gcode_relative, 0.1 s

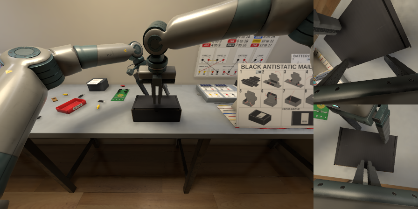R 571 -1 115, 30 0 -95, 0 -100 0, 12. L 695 -4 78, -1 -44 -90, 41 82 -40, 124. Base. Head 0 32. Camera 146 0 361, 85 0 -53, 0 -100 0

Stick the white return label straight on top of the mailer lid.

T1 G91 G1 X-0.4 Y0.2 Z-5.8
T2 G91 G1 X0.0 Y0.0 Z10.0
